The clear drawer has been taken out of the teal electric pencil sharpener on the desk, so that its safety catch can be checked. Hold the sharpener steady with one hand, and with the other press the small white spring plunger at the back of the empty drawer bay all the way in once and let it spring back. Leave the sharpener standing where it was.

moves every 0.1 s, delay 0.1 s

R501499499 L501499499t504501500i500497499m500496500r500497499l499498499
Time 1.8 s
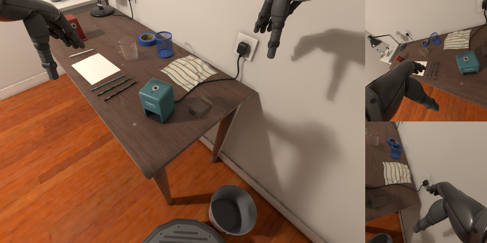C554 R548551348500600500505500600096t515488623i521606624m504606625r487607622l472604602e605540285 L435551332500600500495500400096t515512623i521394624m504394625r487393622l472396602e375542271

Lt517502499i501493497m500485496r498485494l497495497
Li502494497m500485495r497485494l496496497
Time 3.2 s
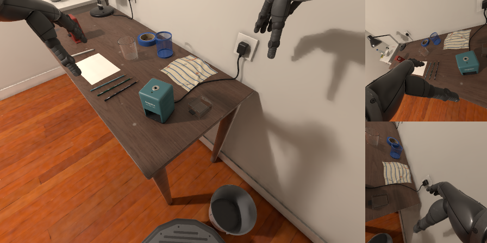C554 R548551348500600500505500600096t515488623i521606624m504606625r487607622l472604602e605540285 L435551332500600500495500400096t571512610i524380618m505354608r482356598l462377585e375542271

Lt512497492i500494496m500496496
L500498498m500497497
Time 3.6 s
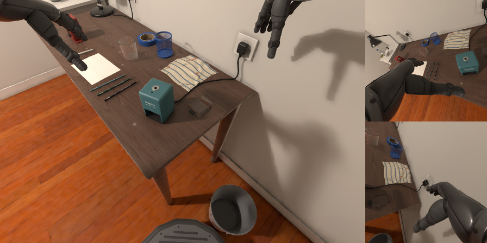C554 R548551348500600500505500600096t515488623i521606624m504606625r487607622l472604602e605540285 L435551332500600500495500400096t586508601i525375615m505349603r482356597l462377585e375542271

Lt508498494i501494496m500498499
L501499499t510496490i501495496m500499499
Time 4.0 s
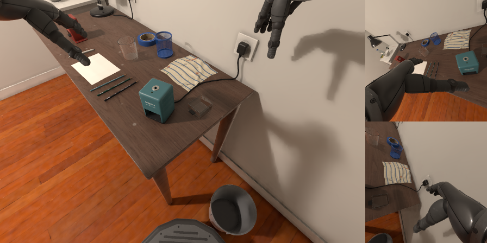C554 R548551348500600500505500600096t515488623i521606624m504606625r487607622l472604602e605540285 L435551332500600500495500400096t598504590i526368609m505347602r482356597l462377585e375541271

R492499498501502501500 L501503499502497501500t507496492i500494495
R484500498501503502500 L501507498504494502500t507497492i501492492
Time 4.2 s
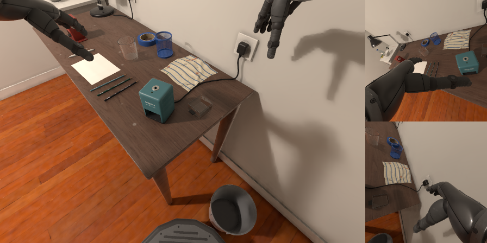C554 R547551348500600500506500600096t515488623i521606624m504606625r487607622l472604602e605540286 L435552332500600501496501400096t604501584i526365606m505347602r482356597l462377585e375542271

R474501499501505503500 L501510498505491503500t506497493i501492492
R467503499501506504500 L501513498507488504500t506497492i501495494
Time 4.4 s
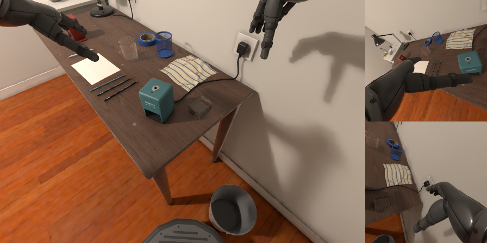C554 R544551348498600501508500600096t515488623i521606624m504606625r487607622l472604602e604540287 L435553332498600503500503400096t607499581i526361602m505347602r482356597l462377585e375542271

R462506498501507504500 L502517497508486505500t507495488i501497496
R460509498501508505500e475495514 L502520497509485506500t507494487
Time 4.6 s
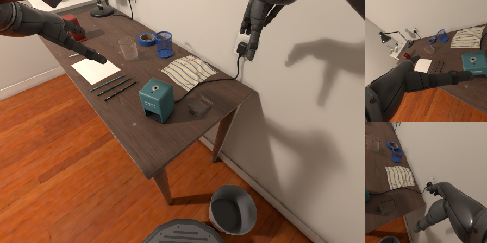C554 R534552347495600502514499599096t515488623i521606624m504606625r487607622l472604602e597540291 L435557332494599509512510401096t611497574i527358598m505347602r482356597l462377585e375543272

R459511498501508505500e476492512 L503522497509484506500t507494487
R459512498502507505500 L503523497510485506500t506494488
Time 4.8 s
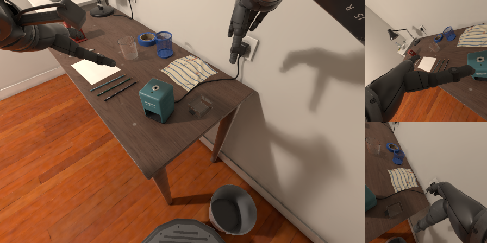C554 R526554347492600503520499598096t515488623i521606624m504606625r487607622l472604602e592538293 L435562331488598515523517404096t616493565i527357597m505347602r482356597l461377585e377544274

R460514498502507504500 L503525497510486506500t505494488
R461515498501507504500 L503528497511486507500t504493487e511504515
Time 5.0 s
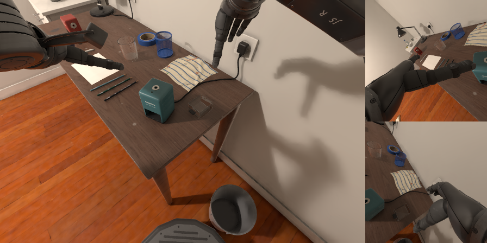C554 R517557347489599505525498597096t515488623i521606624m504606625r487607622l472604602e587538296 L436567331482596520531525408096t619489557i527357597m505347602r482356597l461377585e378546276

R464515498501507504500 L503531497511487506500t504493486e513502515
R468515498501506504500 L504532497510489506500t503494488e512498515
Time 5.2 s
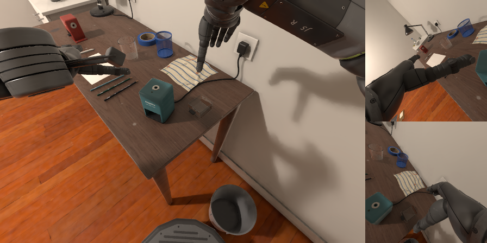C554 R511560347487599505528499596096t515488623i521606624m504606625r487607622l472604602e583538297 L436572331477594525537532413096t621486551i527357597m505347602r482356597l461377585e380546278

R468516498502506504500 L503538496510492505500e512497513
R466518498501507505500e473501507 L503546496512495504500e513497513
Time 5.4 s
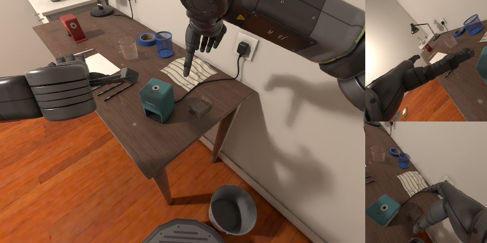C554 R503564347484598507534499594096t515488623i521606624m504606625r487607622l472604602e575541300 L436581331471591531543541419096t623482542i527357597m505347602r482356597l461377585e383546282

R463521498502508505500e472493505 L502552496511501502500e507505508
R464522499502508505500e471492504 L501553496509508499500e498517499
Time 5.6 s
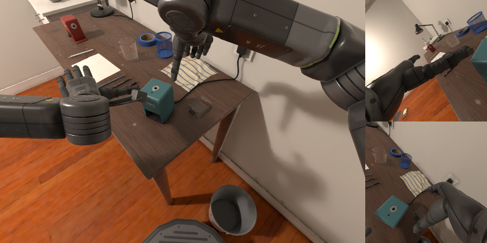C554 R495569347481598509539499592096t515488623i521606624m504606625r487607622l472604602e569539301 L436592331469587539542549424096t623481541i527357597m505347602r482356597l461377585e385546285

R467522499502507504500e471500504 L500546496506512496500e487521487
R470522499501506504500 L499536496504514494500e481517478
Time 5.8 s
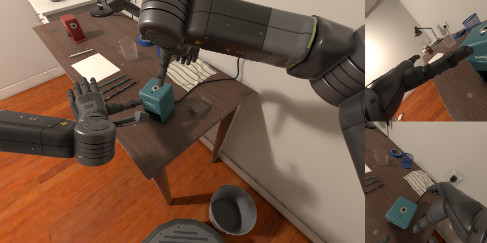C554 R489572347479597511543499590096t515488623i521606624m504606625r487607622l472604602e566538302 L436600330473586544538551423096t623481541i527357597m505347602r482356597l461377585e385548284

R476519499 L499524497502513495500e482509477
R484517499 L500516498501510496500
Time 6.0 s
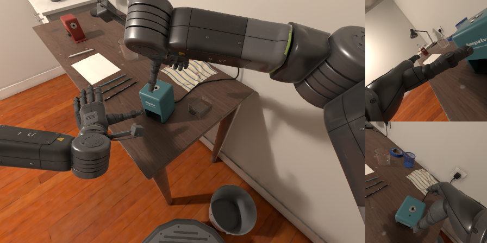C554 R483577347477597512546500589096t515488623i521606624m504606625r487607622l472604602e561540302 L437607330481586548533552421096t623481541i527357597m505347602r482356597l461377585e381552280

R492510500 L501508499500506497500
L501503499
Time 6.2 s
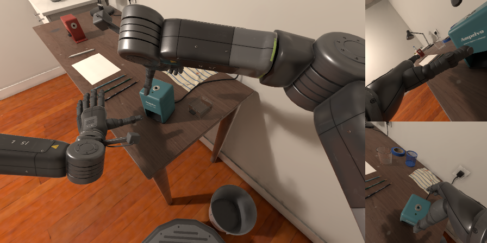C554 R480581347477597512547500589096t515488623i521606624m504606625r487607622l472604602e557542303 L437610330486586549529551419096t623481541i527357597m505347602r482356597l461377585e378554275

hold
hold
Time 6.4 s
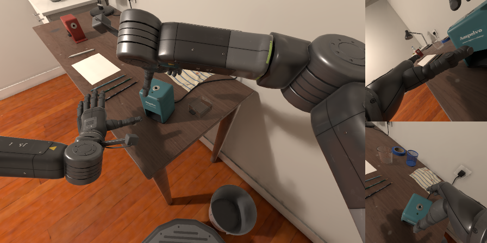C554 R479581347477597512546500589096t515488623i521606624m504606625r487607622l472604602e556543303 L437610330487586549528551419096t623481541i527357597m505347602r482356597l461377585e377554275

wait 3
R501498498
hold
hold
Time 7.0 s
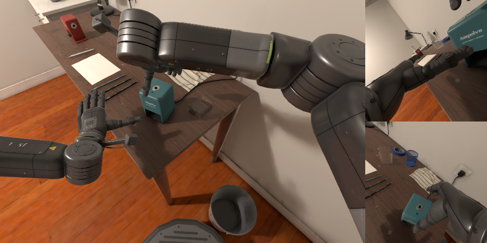C554 R479581347477597512546500589096t515488623i521606624m504606625r487607622l472604602e556542303 L437610330487586549529551419096t623481541i527357597m505347602r482356597l461377585e377554275

R501498499
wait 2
R501502500 L501502498
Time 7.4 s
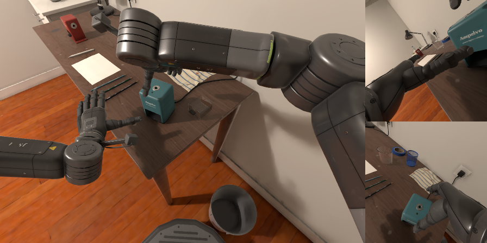C554 R479581347477597512546500589096t515488623i521606624m504606625r487607622l472604602e556542303 L437610330487586549529551419096t623481541i527357597m505347602r482356597l461377585e377554275

R501507501500501500500 L502507497
R500514501 L504515496
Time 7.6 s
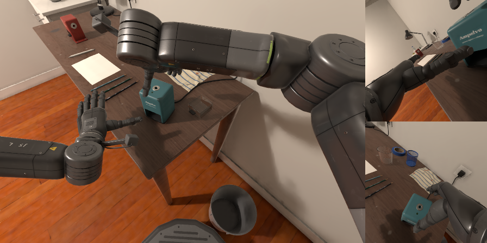C554 R480582348477597512547500588096t515488623i521606624m504606625r487607622l472604602e556543303 L437612329487586549529551419096t623481541i527357597m505347602r482356597l461377585e378555275

R498519501 L506520495
R498519501 L507524494
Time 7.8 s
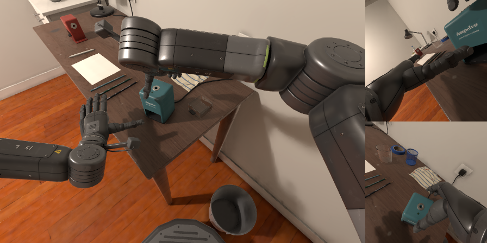C554 R479585348477597512547500588096t515488623i521606624m504606625r487607622l472604602e556544303 L438615329487586549529551419096t623481541i527357597m505347602r482356597l461377585e378556276

R499516500 L507525495501500500500
R499509500 L508522496e507520505
